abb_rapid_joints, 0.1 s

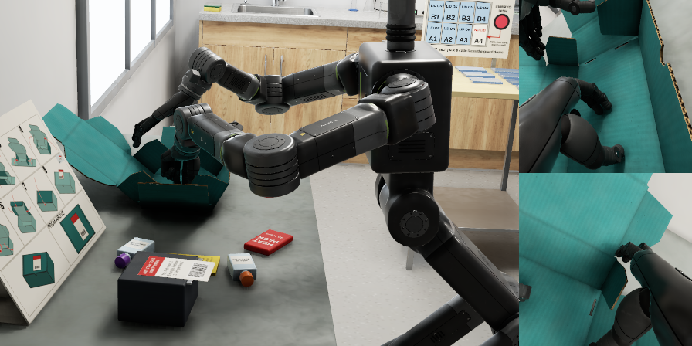R joints 67 32 -54 102 49 -90 61, 540 -111 929, -11 19 -98, 99 -5 -12, 96, tips 15 -36 106, 21 130 107, 4 130 108, -13 131 104, -31 125 83. L joints 77 35 -79 98 82 -56 -10, 485 39 867, 0 0 -100, -36 93 0, 53, tips 15 -13 124, 24 -80 125, 6 -81 125, -10 -40 66, -22 -39 60. Torso joints 253. Base. Camera 332 1827 1490, -1 -95 -30, -100 -1 4
T_ROB_R: MoveAbsJ [67.4,32.3,-53.5,101.6,48.8,-90.0,60.6], vmax, fine, tool0;
T_ROB_R: g_MoveTo 96.0;
T_ROB_R: Set_thumb [15.2,-36.2,106.2];
T_ROB_R: Set_index [20.9,129.6,107.2];
T_ROB_R: Set_middle [3.9,130.5,108.1];
T_ROB_R: Set_ring [-12.6,130.5,104.2];
T_ROB_R: Set_little [-30.9,125.3,83.0];
T_ROB_L: MoveAbsJ [77.1,35.4,-78.9,98.2,82.0,-56.3,-9.6], vmax, fine, tool0;
T_ROB_L: g_MoveTo 52.9;
T_ROB_L: Set_thumb [15.2,-12.7,124.5];
T_ROB_L: Set_index [23.6,-80.4,125.4];
T_ROB_L: Set_middle [6.2,-80.8,125.1];
T_ROB_L: Set_ring [-9.7,-40.3,65.9];
T_ROB_L: Set_little [-21.5,-39.2,59.7];
Set_torso [253.0];
Set_base [0.0,0.0,0.0];

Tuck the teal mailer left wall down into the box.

T_ROB_R: MoveAbsJ [66.6,35.3,-54.3,109.5,48.4,-91.3,65.0], vmax, fine, tool0;
T_ROB_R: Set_thumb [15.5,-36.6,105.9];
T_ROB_R: Set_index [20.6,129.7,106.8];
T_ROB_R: Set_middle [3.9,129.9,108.3];
T_ROB_R: Set_ring [-12.6,130.7,104.1];
T_ROB_R: Set_little [-30.8,125.5,82.8];
T_ROB_L: MoveAbsJ [76.4,35.3,-79.5,97.8,81.6,-56.1,-10.1], vmax, fine, tool0;
T_ROB_L: g_MoveTo 54.4;
T_ROB_L: Set_thumb [13.1,-15.0,124.1];
T_ROB_L: Set_index [24.4,-84.1,125.8];
T_ROB_L: Set_middle [6.4,-84.1,126.0];
T_ROB_L: Set_ring [-9.8,-40.3,66.0];
T_ROB_L: Set_little [-20.5,-39.2,58.9];
Set_torso [251.6];
